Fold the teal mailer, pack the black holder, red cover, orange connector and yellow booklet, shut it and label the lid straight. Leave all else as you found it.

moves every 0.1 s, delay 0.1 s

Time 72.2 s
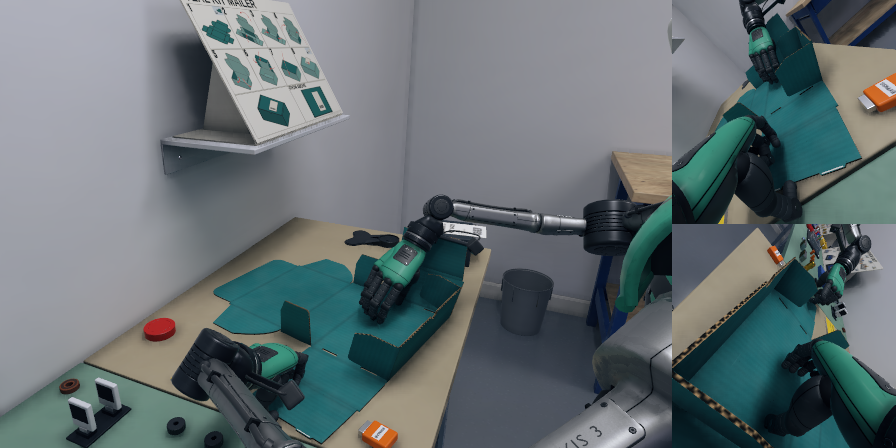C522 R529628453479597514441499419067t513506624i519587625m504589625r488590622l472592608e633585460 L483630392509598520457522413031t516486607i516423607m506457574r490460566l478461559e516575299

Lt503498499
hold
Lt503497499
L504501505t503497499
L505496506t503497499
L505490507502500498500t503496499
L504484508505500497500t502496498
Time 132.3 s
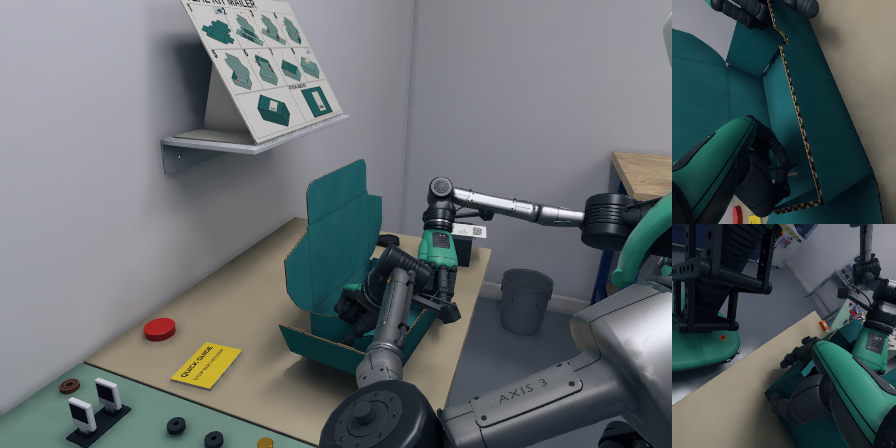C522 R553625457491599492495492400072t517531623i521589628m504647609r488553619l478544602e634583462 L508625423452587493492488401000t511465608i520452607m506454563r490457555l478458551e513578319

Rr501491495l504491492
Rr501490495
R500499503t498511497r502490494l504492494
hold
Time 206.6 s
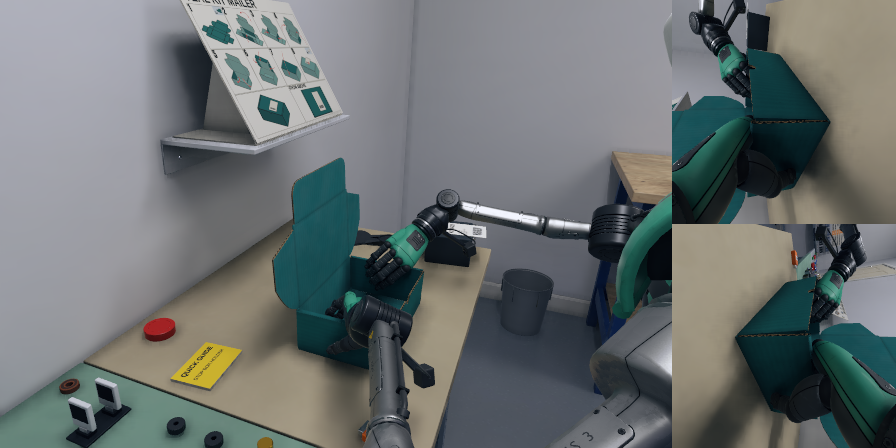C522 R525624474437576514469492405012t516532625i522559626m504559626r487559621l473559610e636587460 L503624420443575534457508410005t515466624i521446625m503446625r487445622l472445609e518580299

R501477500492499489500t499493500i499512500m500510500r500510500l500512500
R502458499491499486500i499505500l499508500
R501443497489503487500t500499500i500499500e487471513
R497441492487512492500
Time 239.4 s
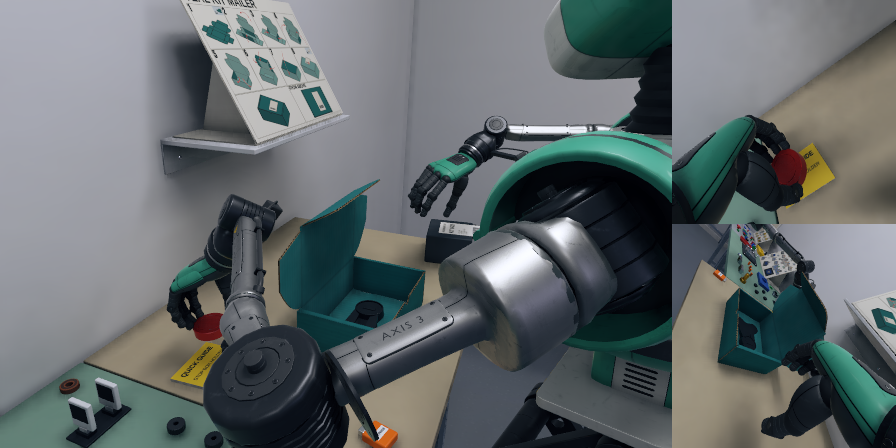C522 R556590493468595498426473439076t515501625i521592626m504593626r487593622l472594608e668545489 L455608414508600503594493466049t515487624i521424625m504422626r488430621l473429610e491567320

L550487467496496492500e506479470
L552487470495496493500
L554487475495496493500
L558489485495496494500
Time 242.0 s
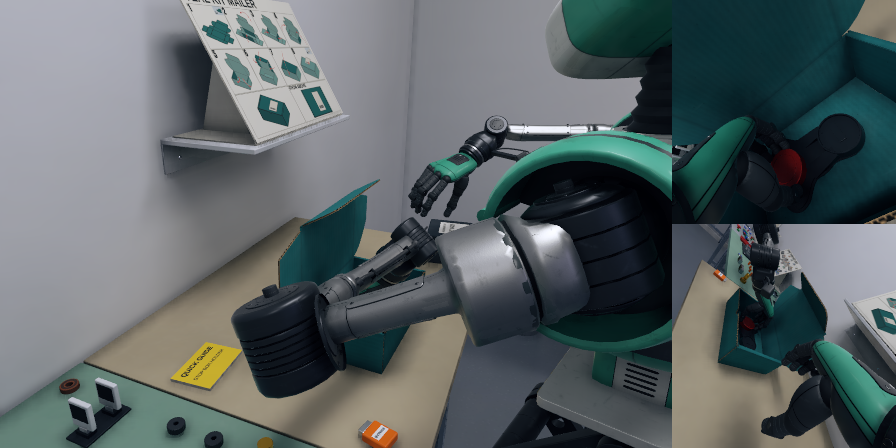C522 R556590493468595498426473439076t515501625i521592626m504593626r487593622l472594608e668545489 L511624436499600500591501458050t515488624i522424625m504422626r487428622l473429610e489572351

Lt500501500i500497500m500497500r500498500l500497500
Lt500502500i500497500m500497500r500497500l500496500
Lt500507500i500491500m500493500r500487500l500487500
Lt500505500i500491500m500493500r500486500l500484499
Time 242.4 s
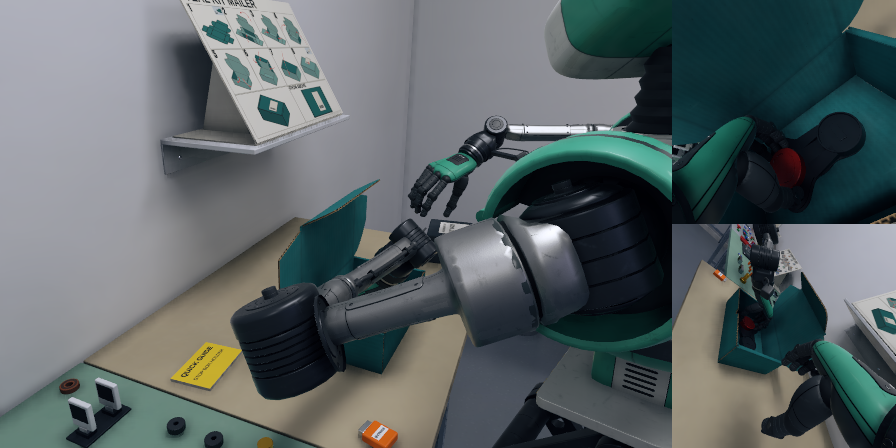C522 R556590493468595498426473439076t515501625i521592626m504593626r487593622l472594608e668545489 L511625435500600500591500458056t515491624i522421625m504419626r487426621l473426610e489572351

Lr500489500
Li499497500r500495500l500495499
hold
L501499500t500499500
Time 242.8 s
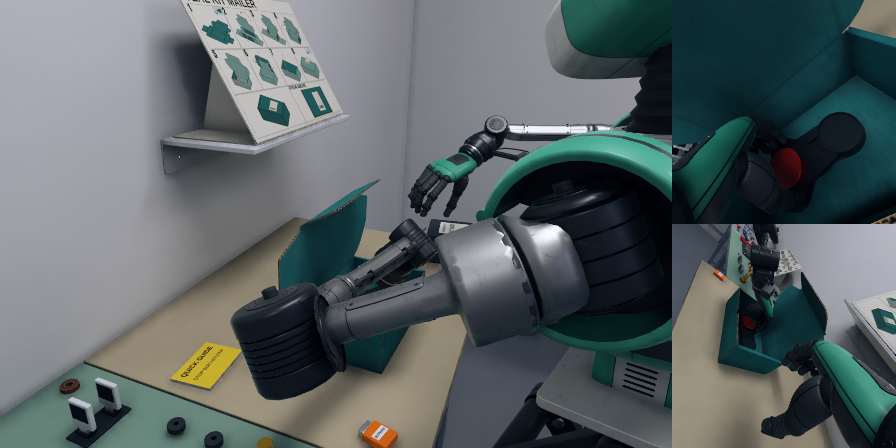C522 R556590493468595498426473439076t515501625i521592626m504593626r487593622l472594608e668545489 L511625435500600500591500458069t515496624i521412625m504412626r487412622l473409609e489572351

hold
L500499500
L500486500
L500463500
L502449497500504500500
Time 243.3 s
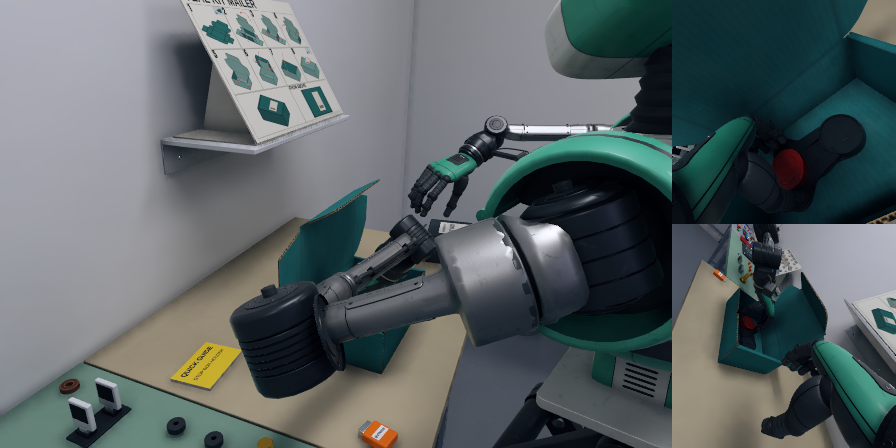C522 R556590493468595498426473439076t515501625i521592626m504593626r487593622l472594608e668545489 L511621435500600500591500458068t515495624i521412625m504412626r487411622l473409609e489572351

L504451490499513500500e491477487
L505466484499522499500e491477471
L504482480499530499500
L501494478499535498500
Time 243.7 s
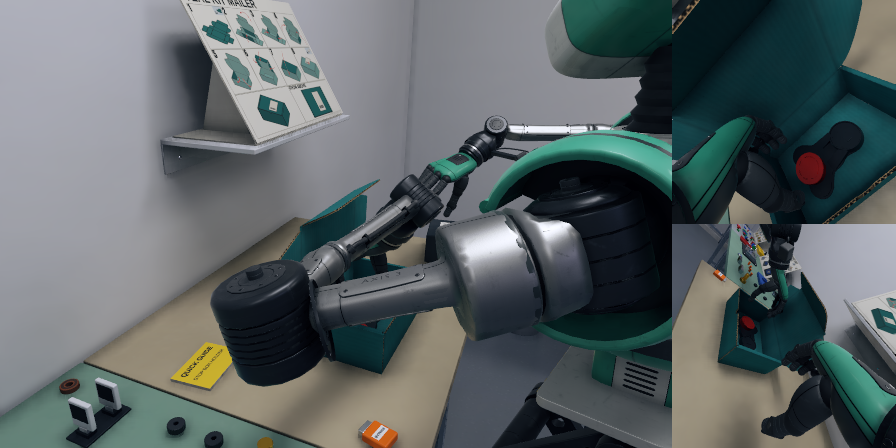C522 R556590493468595498426473439076t515501625i521592626m504593626r487593622l472594608e668545489 L512604430500600499576499435068t515495624i521412625m504412626r487411622l473409609e485562341

L497497479499537498500
L492498480499537498500
L489498481500537499500
L488498481501536499500
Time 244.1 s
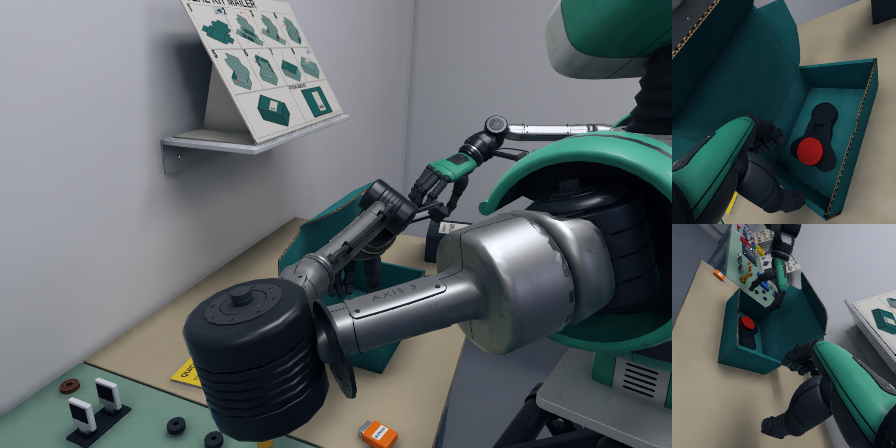C522 R556590493468595498426473439076t515501625i521592626m504593626r487593622l472594608e668545489 L511603423501600497540497409068t515495624i521412625m504412626r487411622l473409609e487557324

L488498480501536498500
L489499479501536498500
L491498478502536499500
L493499477502536500500
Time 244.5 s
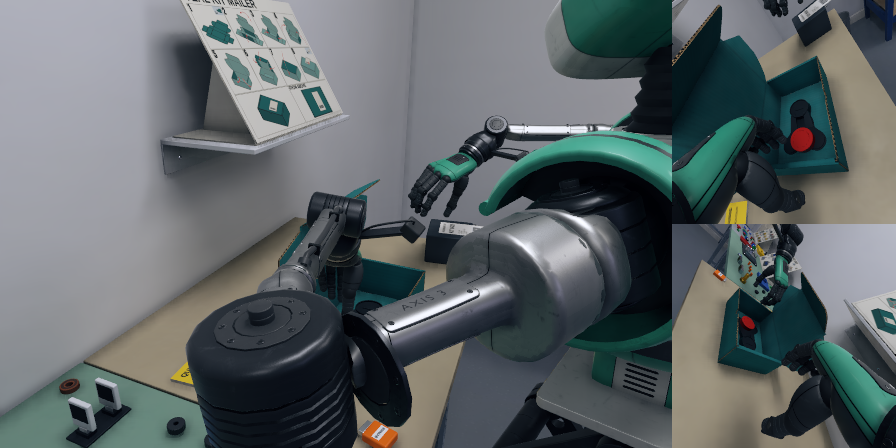C522 R556590493468595498426473439076t515501625i521592626m504593626r487593622l472594608e668545489 L506603415501600497491497400068t515495624i521412625m504412626r487411622l473409609e492551309

L493499476502536500500
L493499476501537499500
L492499477500537499500
L493500483500529500500
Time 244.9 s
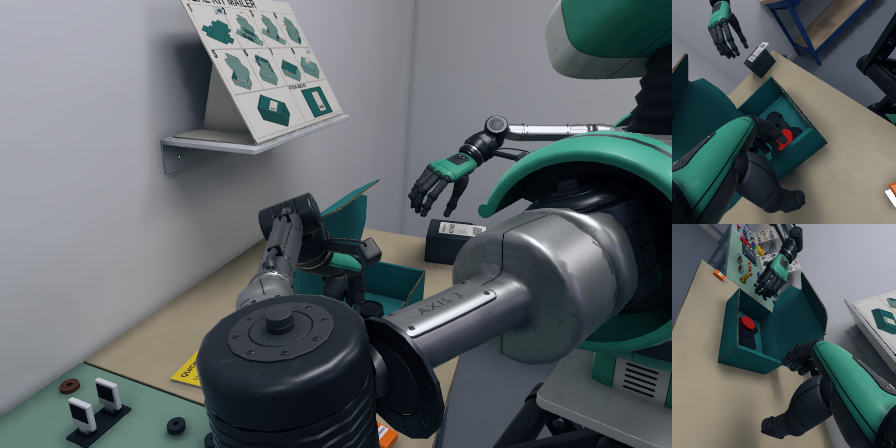C522 R556590493468595498426473439076t515501625i521592626m504593626r487593622l472594608e668545489 L504602405500600500443500418068t515495624i521412625m504412626r487411622l473409609e495549303

L496500491500516500500
hold
hold
hold
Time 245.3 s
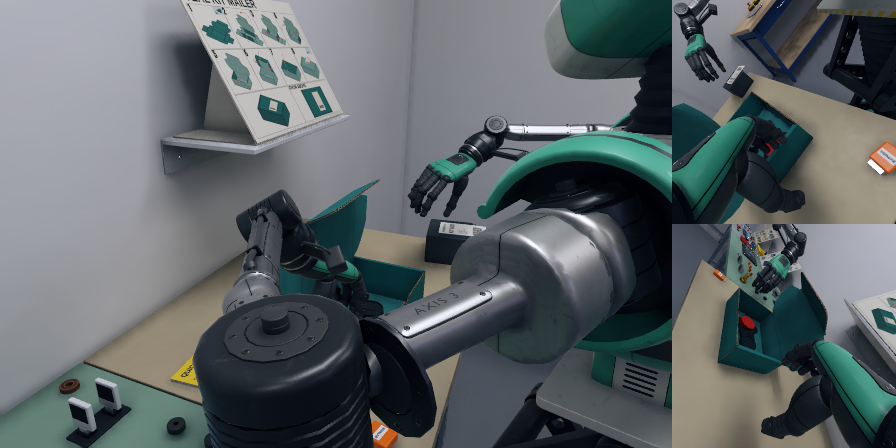C522 R556590493468595498426473439076t515501625i521592626m504593626r487593622l472594608e668545489 L502602402500600500427500431068t515495624i521412625m504412626r487411622l473409609e495549305

hold
hold
L500501500
hold
hold
L500500500
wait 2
B496499505
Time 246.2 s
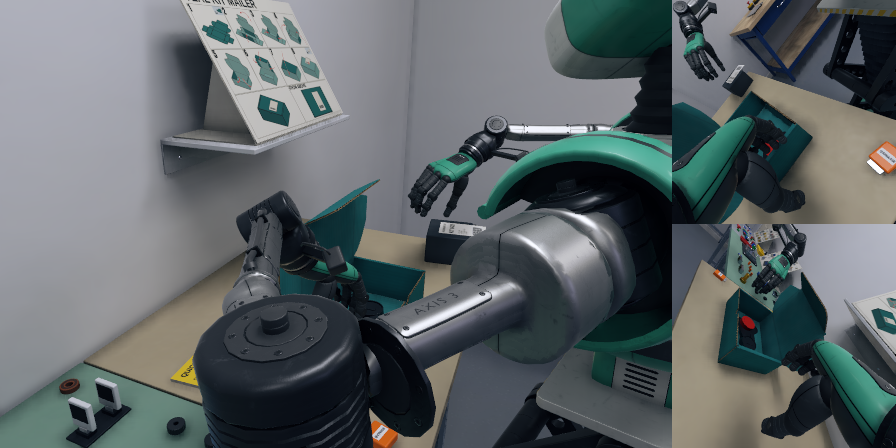C522 R556590493468595498426473439076t515501625i521592626m504593626r487593622l472594608e668545489 L502602402500600500428500431068t515495624i521412625m504412626r487411622l473409609e495550305

B484497519
B468494536
B457491548
B456490550
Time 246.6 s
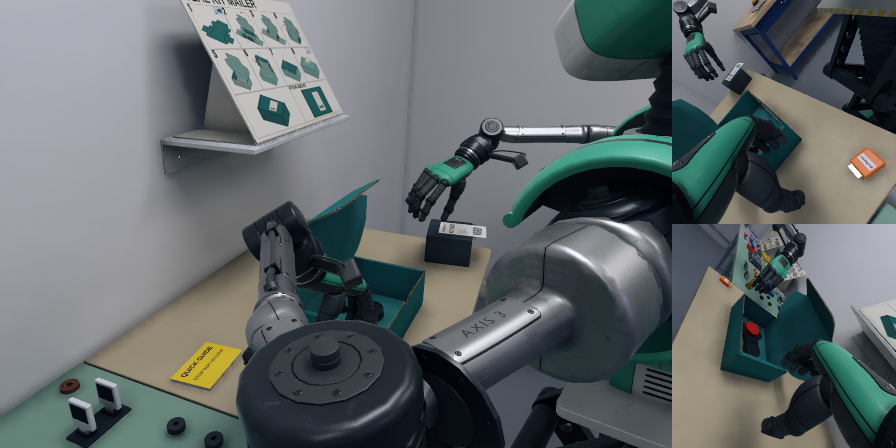C522 R555590484469595495431474432076t515501625i521592626m504593626r487593622l472594608e667545489 L509603388501600500434500425068t515495624i521412625m504412626r487411622l473409609e511550291

B464492542
B479496525
hold
hold
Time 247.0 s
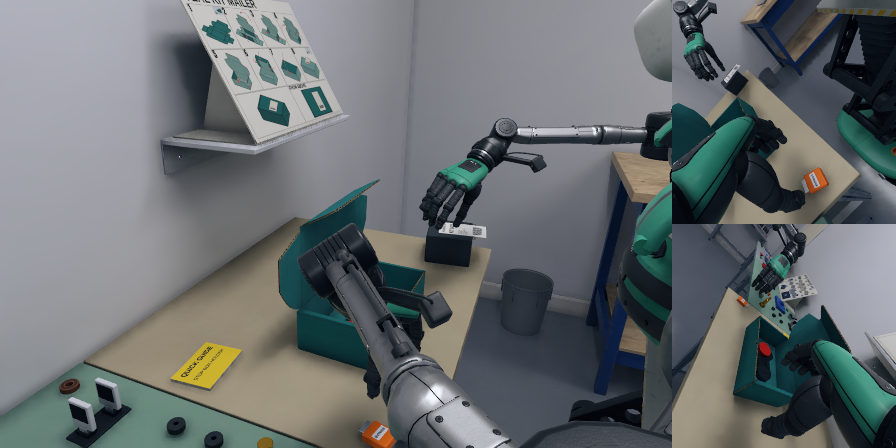C522 R558589474468594493437473427076t515501625i521592626m504593626r487593622l472594608e668545489 L520601375499600501440500420068t515495624i521412625m504412626r487411622l473409609e527549279

hold
hold
hold
hold
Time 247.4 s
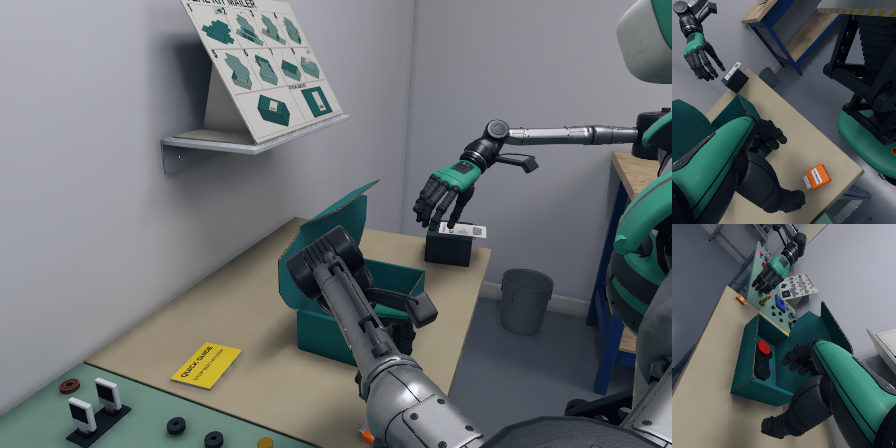C522 R556590475469595493437473427076t515501625i521592626m504593626r487593622l472594608e667545489 L519602375500600500440500420068t515495624i521412625m504412626r487411622l473409609e527550279

hold
hold
hold
hold
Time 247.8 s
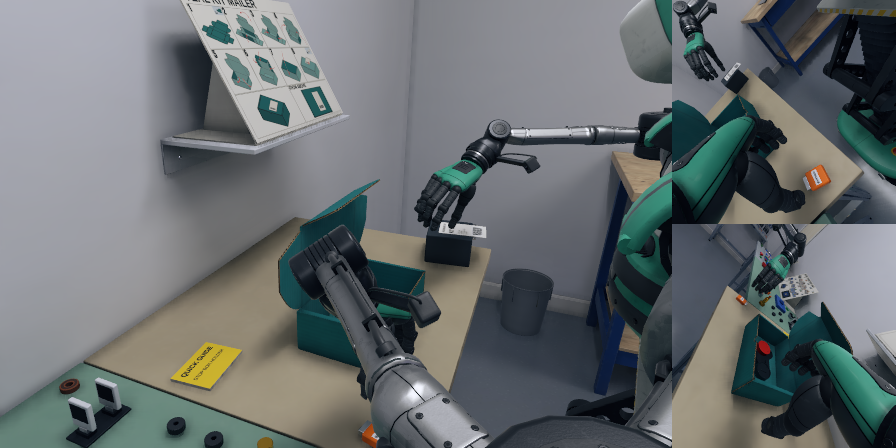C522 R556590475469595493437473427076t515501625i521592626m504593626r487593622l472594608e667545489 L518602376500600500440500420068t515495624i521412625m504412626r487411622l473409609e527550279

L503513498t500496500i500504500m500504500r500504500l500504500
L504528498t501497500i500502500m500501500r500505500l500505501
L504537498t501490500i500505500m500503499
L503534498t501500500i500501500m500501500
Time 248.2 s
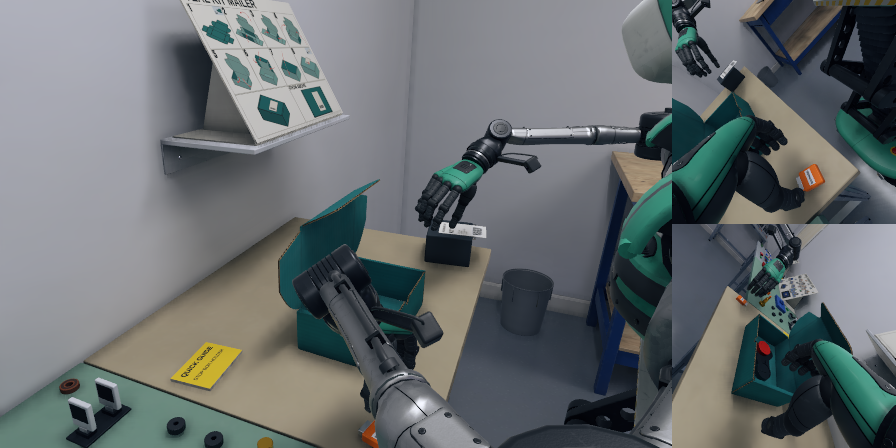C522 R556590475469595493437473427076t515501625i521592626m504593626r487593622l472594608e667545489 L520609375500600500440500420063t515492624i521414625m504414626r487415622l473414609e527551279

L502522499t500492500i500505500m500504500
Lt499502500i500501500m500502500
L501501500
hold
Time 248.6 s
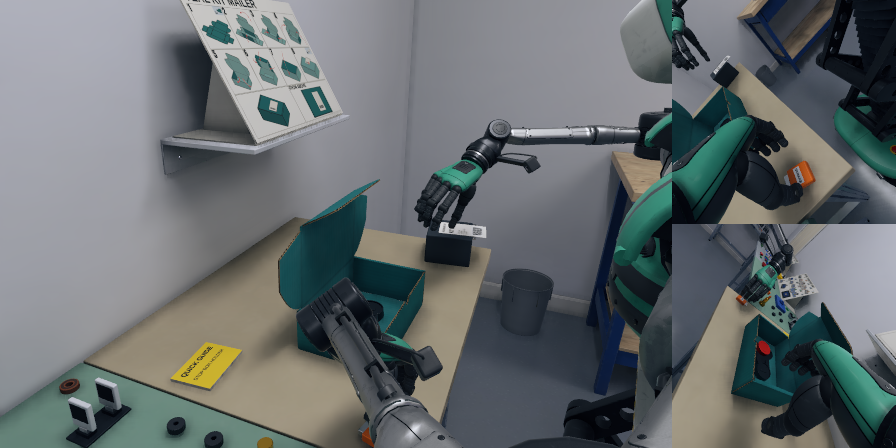C522 R556590475469595493437473427076t515501625i521592626m504593626r487593622l472594608e667545489 L520617375500600500440500420055t515487625i521418625m504417625r487416622l473414610e527553279

hold
L499513500500499500500
L500526499500497501500
L500528499
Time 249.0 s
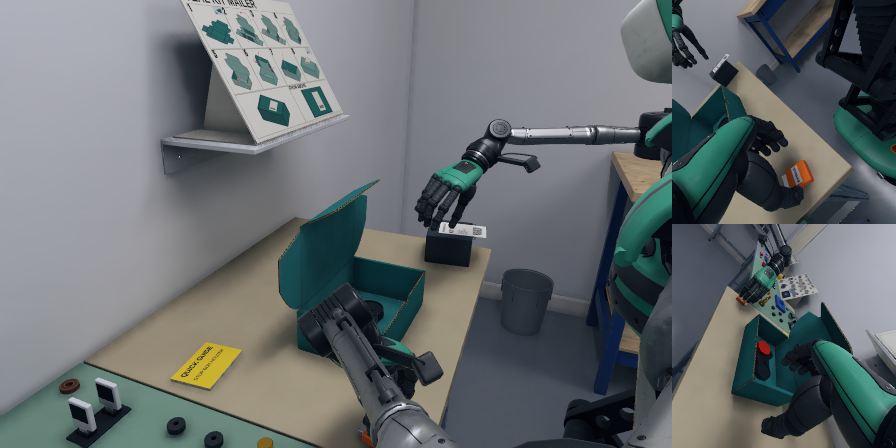C522 R556590475469595493437473427076t515501625i521592626m504593626r487593622l472594608e667545489 L520620375500600500441500419058t515490625i521417625m504417625r487416622l473414610e527553279

L500519500500499500500
L500510500
hold
hold
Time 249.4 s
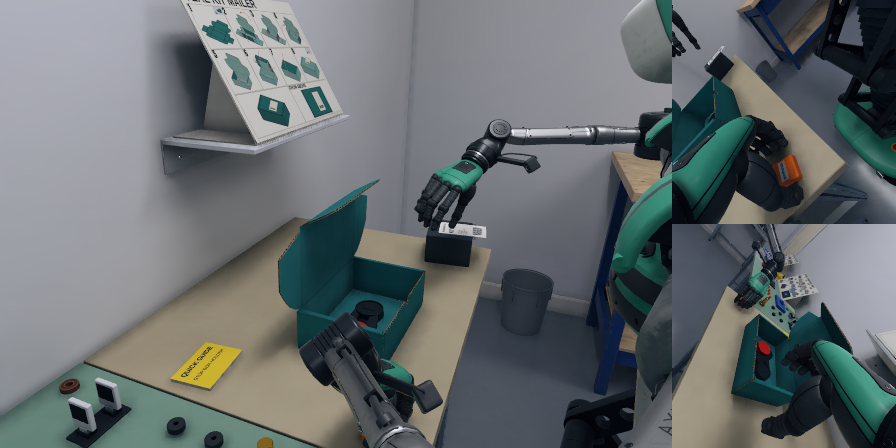C522 R556590475469595493437473427076t515501625i521592626m504593626r487593622l472594608e667545489 L520627375500600500442500418058t515490625i521417625m504417625r487416622l473414610e527556280

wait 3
L501499500
hold
L500499500
hold
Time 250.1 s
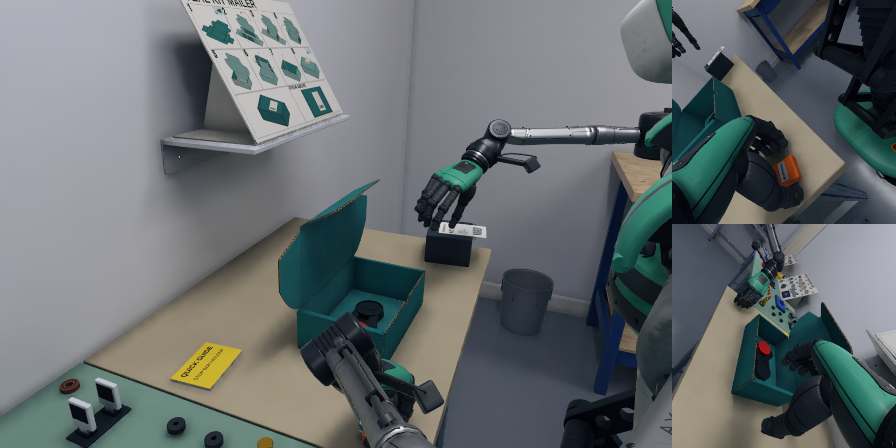C522 R556590475469595493437473427076t515501625i521592626m504593626r487593622l472594608e667545489 L520627375500600500442500418058t515490625i521417625m504417625r487416622l473414610e527555280

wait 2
Lt500495500i500506500m500505500r500506500l500504500
Lt500489500i500511500m500511500r500511500l500509500
Lt500489500i500512500m500512500r500512500l500510499
Lt500489500i500512500m500512500r500512500l500509499
Lt500490500i500512500m500512500r500512500l500510500
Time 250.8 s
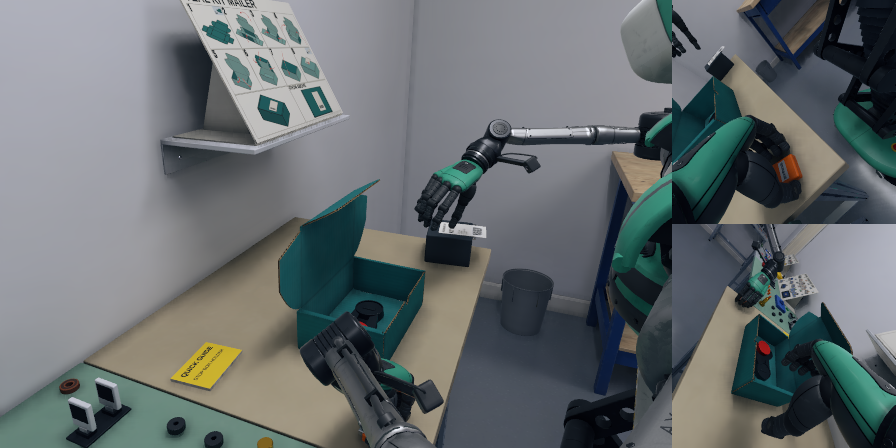C522 R556590475469595493437473427076t515501625i521592626m504593626r487593622l472594608e667545489 L520627375500600500442500418039t515481625i521427625m504427625r487426622l473423610e527555280

Li500502500m500505500r500505500l500511500
Lt501496498i500502499m500499499l500506500
L500500500t501488496i500504498m500499498r501502499
Lt501482495i500509497m500503498
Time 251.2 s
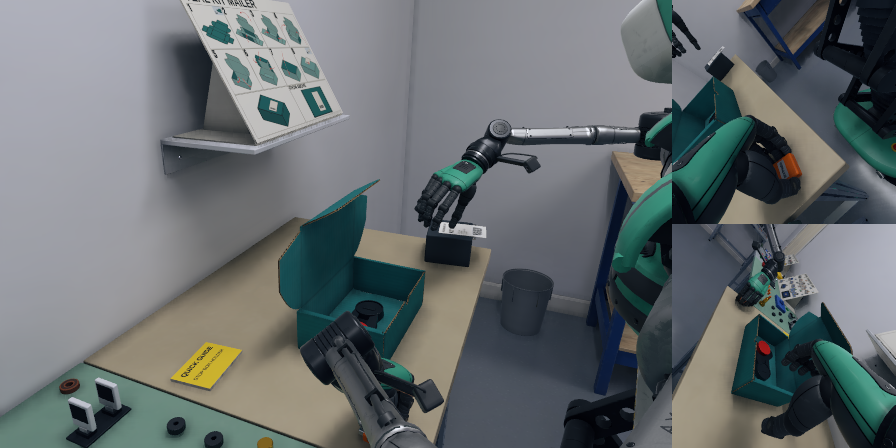C522 R556590475469595493437473427076t515501625i521592626m504593626r487593622l472594608e667545489 L520627375500600500442500418031t515478625i521432626m504433626r487434622l473435609e527555280

hold
Lt500483496i500510497m501505499l500501500
Li500510498m501504499
hold
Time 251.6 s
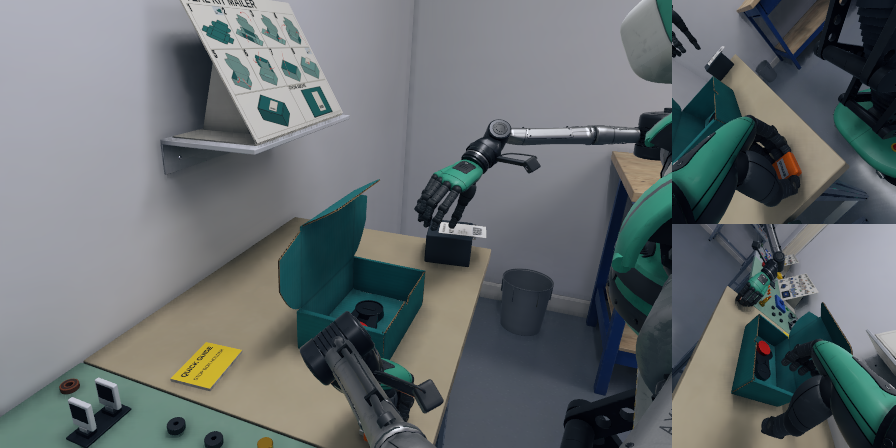C522 R556590475469595493437473427076t515501625i521592626m504593626r487593622l472594608e667545489 L520627375500600500442500418029t516477624i521432625m504433625r488434622l473435609e527556280

hold
hold
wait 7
L500496500
L500491500
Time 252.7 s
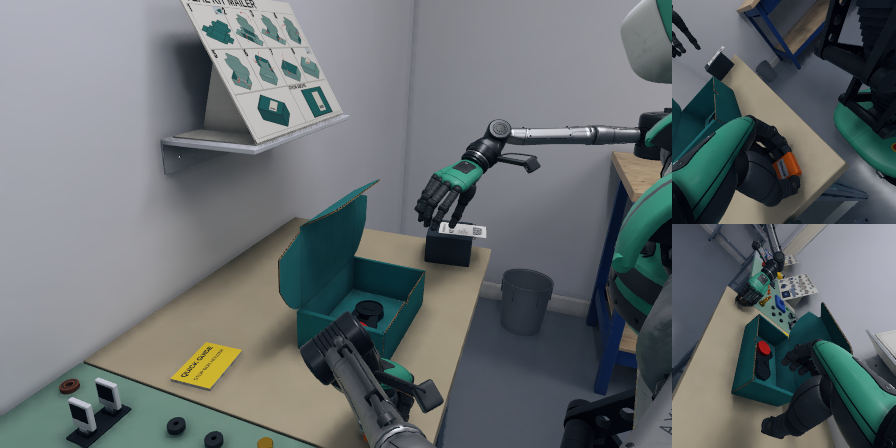C522 R556590475469595493437473427076t515501625i521592626m504593626r487593622l472594608e667545489 L520627375500600500442500418029t516477624i521432626m504433625r488434622l473436609e527556280

L500482500
L501472500
L501472500
Lt499483496
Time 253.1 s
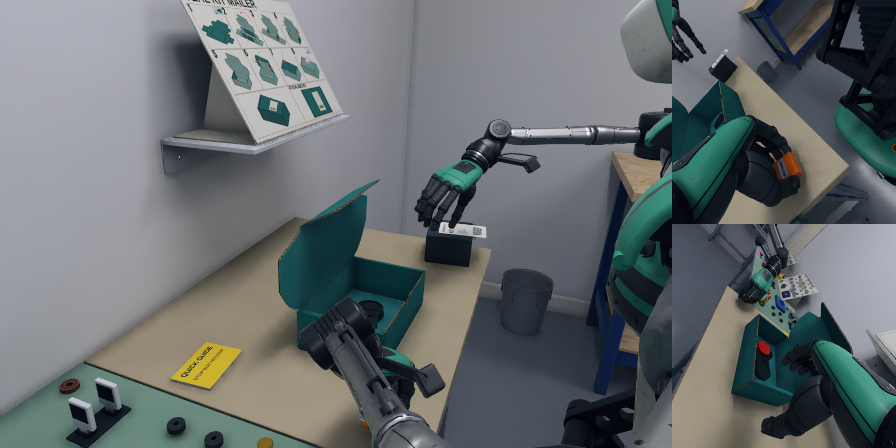C522 R556590475469595493437473427076t515501625i521592626m504593626r487593622l472594608e667545489 L520620375500600500442500418029t516477624i521432626m504433625r488434622l473436609e527554279

L500496500
hold
hold
R503499514500502500500 L501488517501487500500
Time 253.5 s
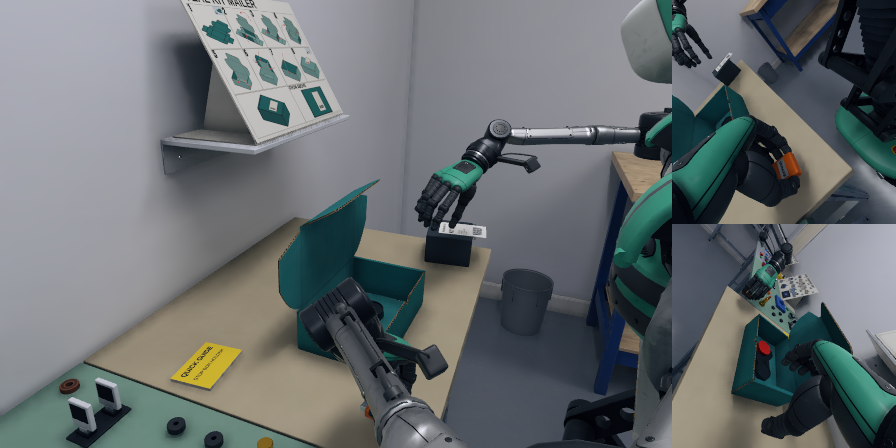C522 R556590475469595493437473427076t515501625i521592626m504593626r487593622l472594608e667545489 L520617375500600500442500418029t515477624i521433626m504433625r488434622l473436609e528552278

R506499528501503500500 L502477535501475500500
R508498537501504500500 L502471546501469500500
R508499537500504500500 L502474547501468500500e484504520
R508499536500505500500 L501478548501467500500e480504528
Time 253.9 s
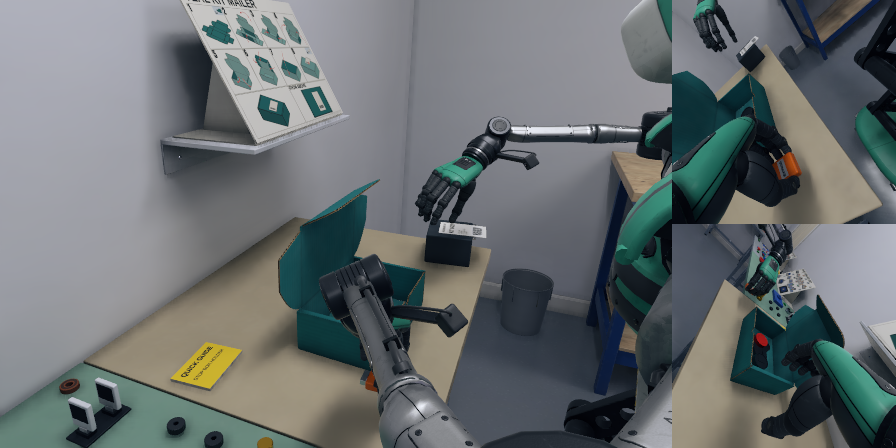C522 R558590484468595495434474429076t515501625i521592626m504593626r487593622l472594608e668545489 L521610386500600500466500406029t515477624i521433626m504433625r488434622l473436609e525553282

R507499533501505500500 L501482549501467500500
R505498522 L501487551501468500500
R502499510 L501492553501468500500
L500497555501467500500
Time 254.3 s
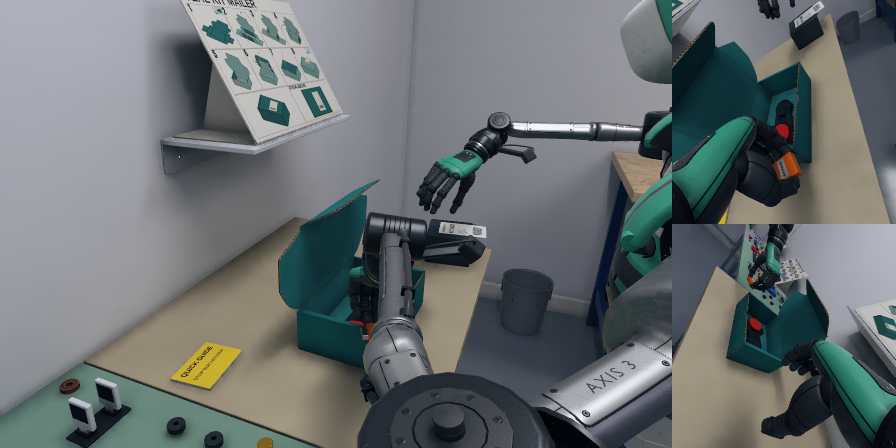C522 R561589497468595497430474433076t515501625i521592626m504593626r487593622l472594608e669545489 L521602408500600501516501401029t515477624i521433626m504433625r488434622l473436609e514558302

R500500501 L500500556500467500500
L500502556500467501500
L500503556500467501500e500508578
L500504556500467501500
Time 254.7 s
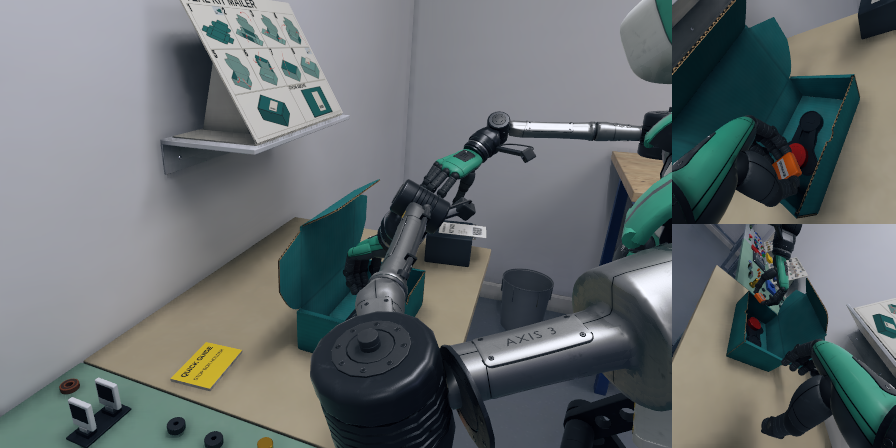C522 R561589497468595497430475433076t515501625i521592626m504593626r487593622l472594608e669545489 L521602427501600501553500415029t515477624i521433626m504433625r488433622l473436609e510563324

L500505555499468501500
L501512550499471501500
L501521543500475501500
L500536526500484501500
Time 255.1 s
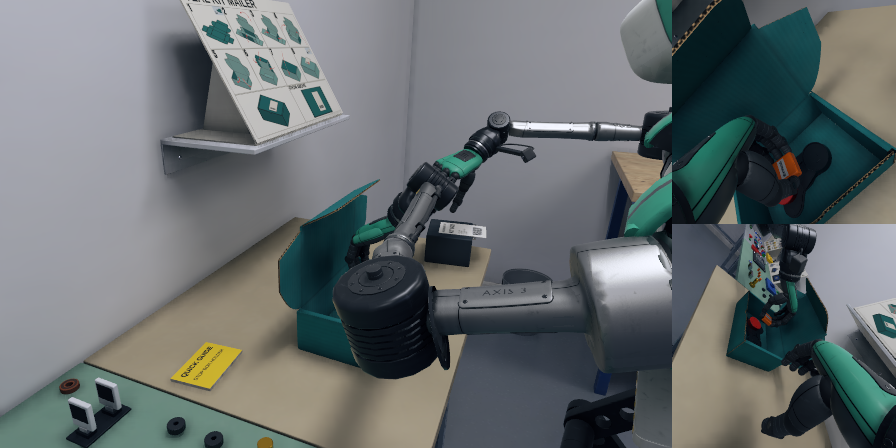C522 R561589497468595497430475433076t515501625i521592626m504593626r487593622l472594608e669545489 L521605449501600500584499445029t515477624i521433626m504433625r488433622l473436609e516565354

L499545509e512515512
L499539500e505512500
L499524498
L500510499
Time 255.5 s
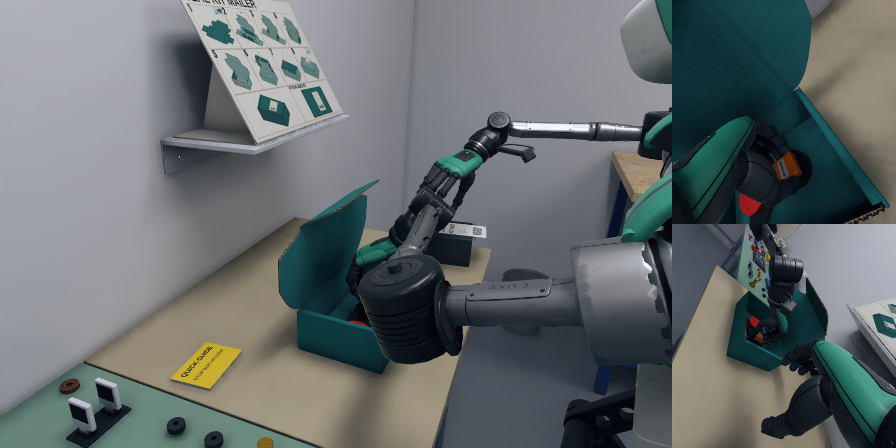C522 R561589497468595497430475433076t515501625i521592626m504593626r487593622l472594608e669545489 L521620456501600499591499458029t515477624i521433626m504433625r488433622l473436609e522570362

L500504499
hold
Lm500503499r500504498
hold
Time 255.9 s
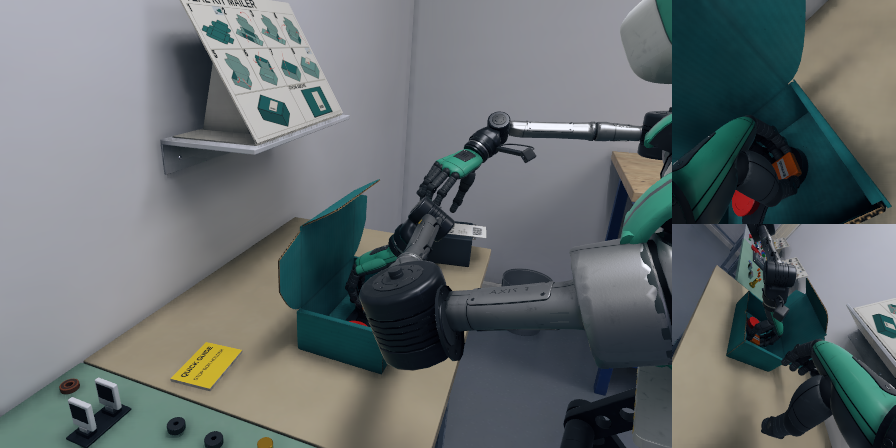C522 R561589497468595497430475433076t515501625i521592626m504593626r487593622l472594608e669545489 L522622456500600500591500458029t515477624i521433626m504433625r488433622l473436609e522571362

hold
Lr500502499
R500500499
hold
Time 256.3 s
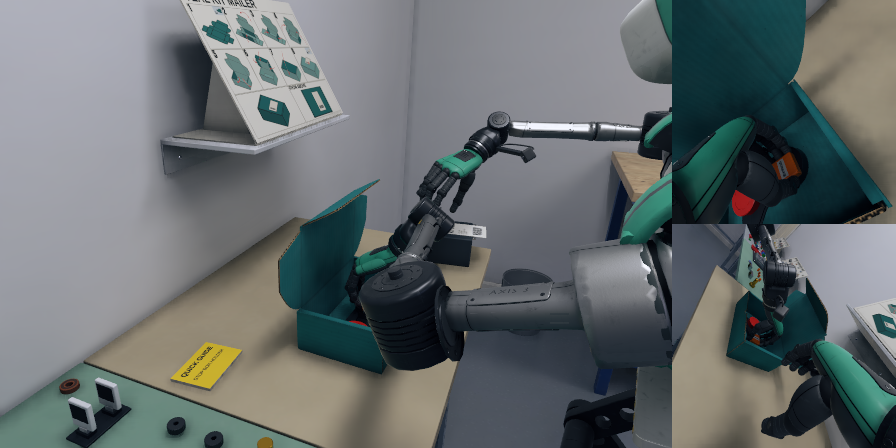C522 R561589497468595497430475433076t515501625i521592626m504593626r487593622l472594608e669545489 L521622456500600500591500458029t515477624i521433626m504433625r487433621l473436609e522571362

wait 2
L500500500t500492499i500505499m500502500r500501500
L500501500t501500500i500501500m500501500r500501500
Lt500501500i500499500m500499500r500499500l500499500
Lt500501500i500498500m500498500r500498500l500498500
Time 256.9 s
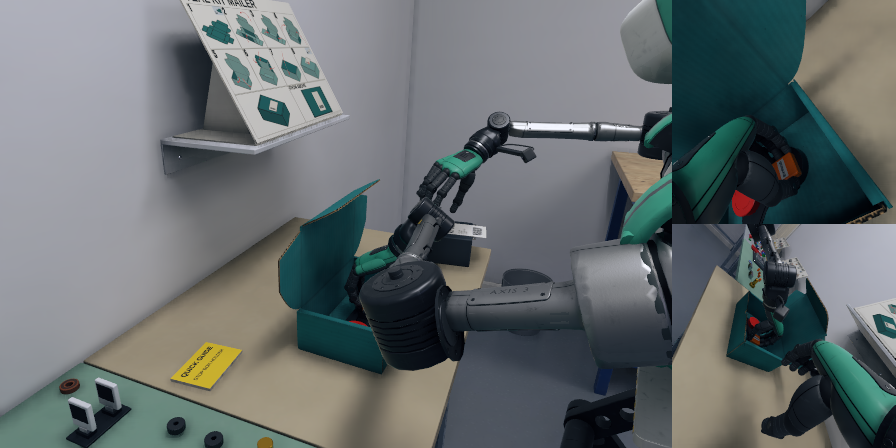C522 R561589497468595497430475433076t515501625i521592626m504593626r487593622l472594608e669545489 L521623456500600500591500458032t515479624i521432626m504432625r487433621l473436609e522571362

Lt500501500i500497500m500497500r500497500l500497500
L500496500t500502500i500497500m500497500r500497500l500496500
L500479500t500508500i500490500m500492500r500490500l500487500
L499460498t500510500i500487500m500489500r500488500l500486500
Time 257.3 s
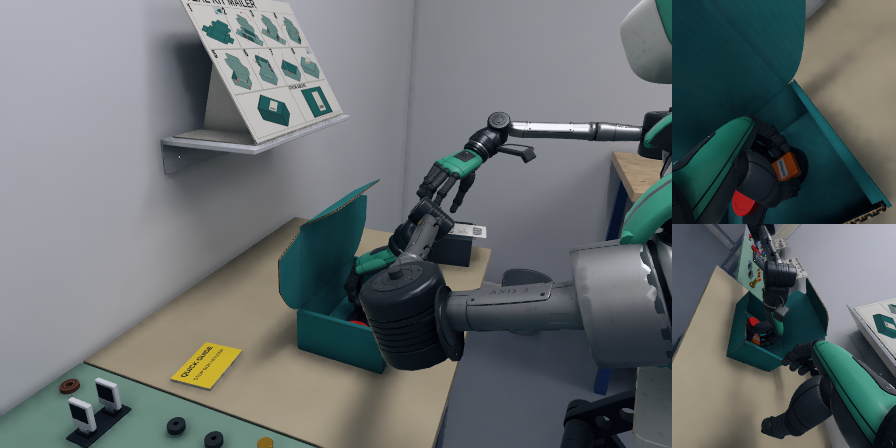C522 R561589497468595497430475433076t515501625i521592626m504593626r487593622l472594608e669545489 L521620456500600500591500458040t515482624i521427626m504427625r487427622l473429609e522570362

L496452487501501501500t500507500i500491500r500490500
L492456473502502501500m500495500l500494500e481484474
L486471455503503500500l500496500e477490453
R500499499 L480485443504505500500e479496435
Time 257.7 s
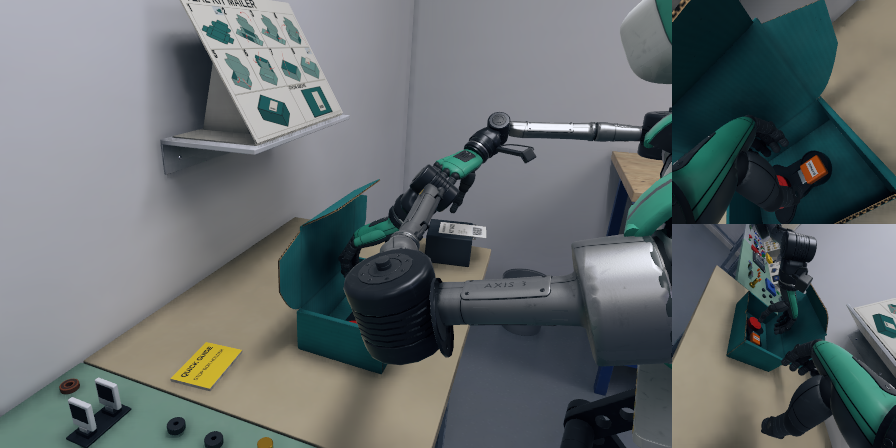C522 R561589497468595497430474433076t515501625i521592626m504593626r487593622l472594608e669545489 L518603446499600503590502456056t515489624i521418626m504418625r487417622l473416609e515565352

L477495436503506501500e484500424
L476497435503507501500e492498421
L475498436503507501500e499493419
L472498439503508501500e507487418
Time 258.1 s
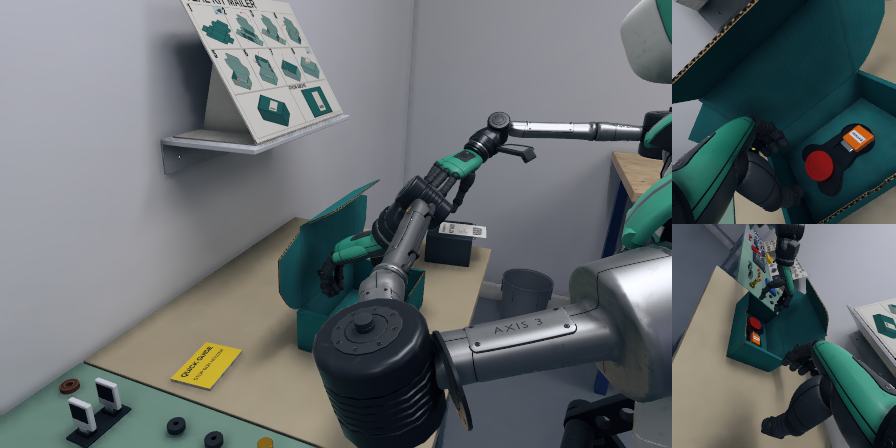C522 R561589497468595497430475433076t515501625i521592626m504593626r487593622l472594608e669545489 L510602424498600508586506449056t515489624i521418626m504418625r487417622l473416609e511565329

L467499442502510501500e515482422
L461500446502512501500
L452502458500516501500
L445506473499519501500
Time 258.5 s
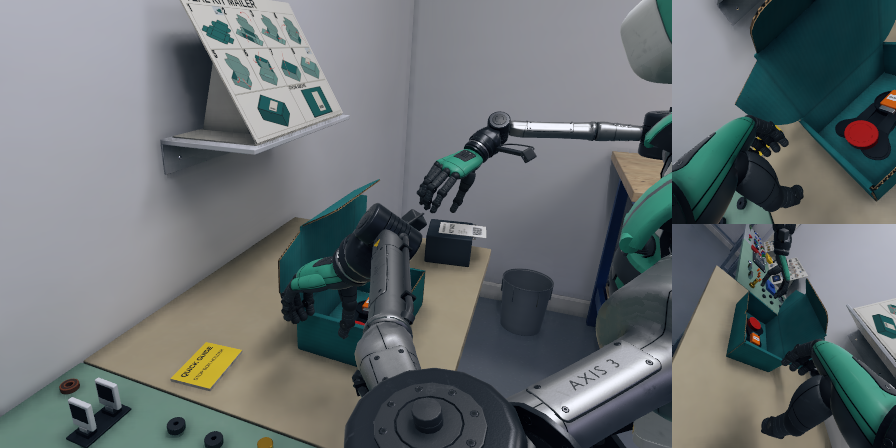C522 R561589497468595497430475433076t515501625i521592626m504593626r487593622l472594608e669545489 L496601402497599511577509437056t515489624i521418626m504418625r487417622l473416609e516558297

L440509497498521502500
L439513516496522502500
L441516529495523501500
L444518532495523501500
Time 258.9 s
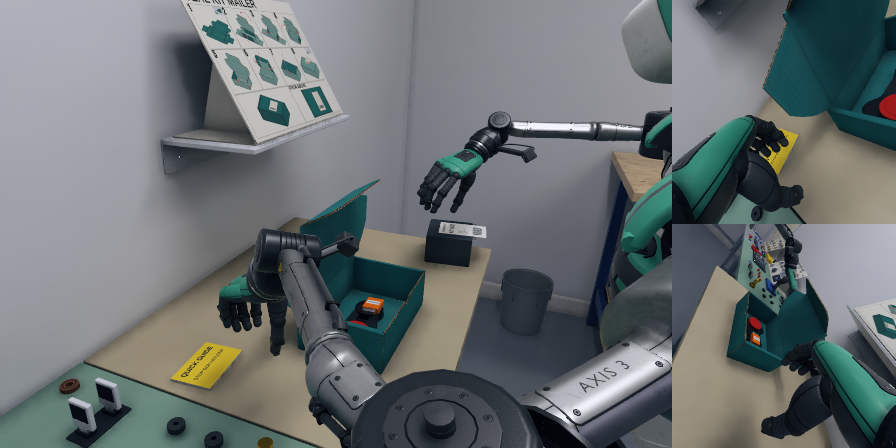C522 R561589497468595497430475433076t515501625i521592626m504593626r487593622l472594608e669545489 L472606402499600507554507416056t515489624i521418626m504418625r487417622l473416609e517557296

L452518527495522501500
L459518521495520501500
L465516516496517501500
L479511511498511501500
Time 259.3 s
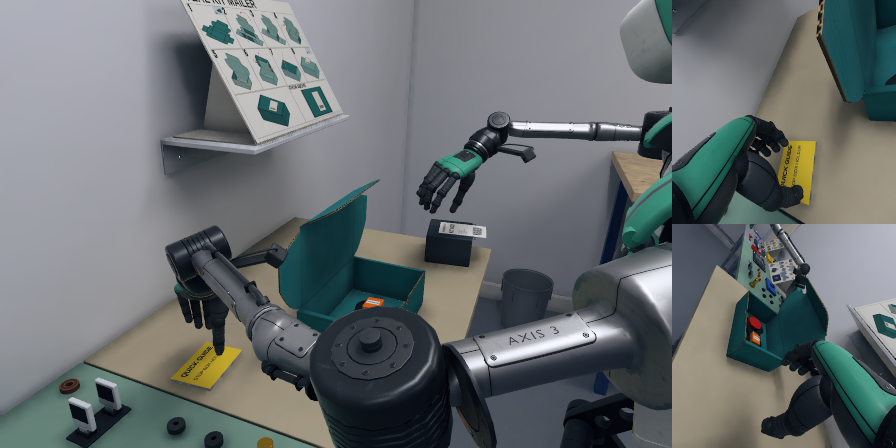C522 R561589497468595497430475433076t515501625i521592626m504593626r487593622l472594608e669545489 L451614412500600501525501403056t515489624i521418626m504418625r487417622l473416609e510561325

L493505505
hold
hold
hold
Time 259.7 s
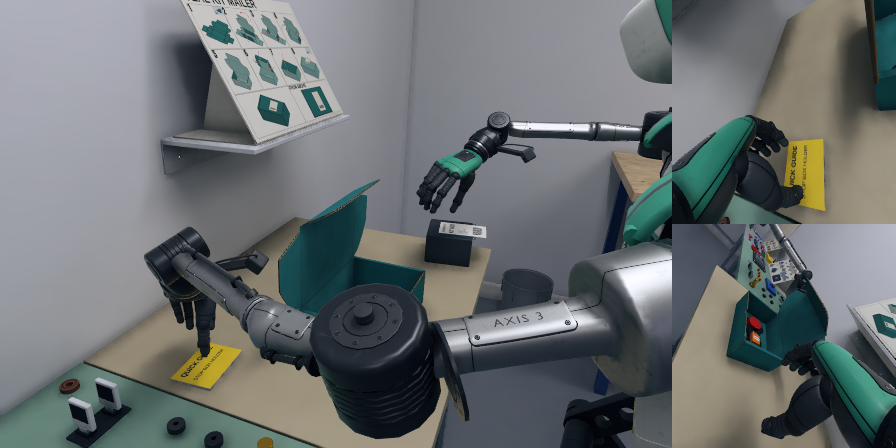C522 R561589497468595497430475433076t515501625i521592626m504593626r487593622l472594608e669545489 L449615413500600500521500402056t515489624i521418626m504418625r487417622l473416609e510562329

hold
hold
L501501501
hold
